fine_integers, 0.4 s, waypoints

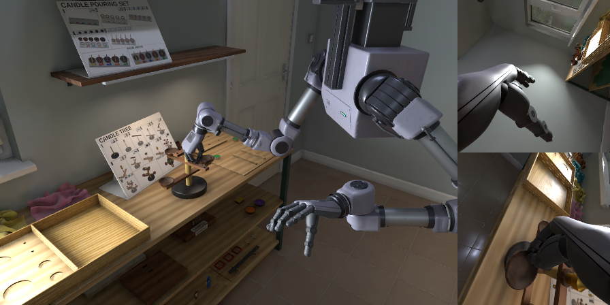R 530 -289 194, -20 -33 -92, 85 42 -33, 0, tips 15 40 124, 21 52 125, 5 50 125, -12 43 55, -28 40 51. L 314 365 309, 59 53 -61, -77 13 -62, 96, tips 15 12 123, 26 -105 124, 5 -106 125, -16 -106 122, -40 -102 103. Base. Camera 536 976 851, -10 -89 -44, -99 10 1
53001,-28873,19354,-15804,-26372,6136,0,1497,4015,12363,2085,5205,12507,500,5021,12481,-1176,4260,5527,-2773,4008,5101,31431,36491,30940,-16339,15155,-928,9600,1503,1200,12308,2592,-10545,12443,500,-10622,12529,-1612,-10636,12167,-3973,-10204,10317,0,0,0

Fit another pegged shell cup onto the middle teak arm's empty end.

52981,-29072,19354,-15803,-26374,6139,0,1884,6962,10898,1986,3425,11619,500,3821,11881,-1161,4223,5561,-2742,3976,5133,31433,36519,30926,-16338,15155,-928,9600,1500,1194,12310,2592,-10540,12445,500,-10616,12531,-1612,-10635,12167,-3972,-10201,10319,1,-5,0
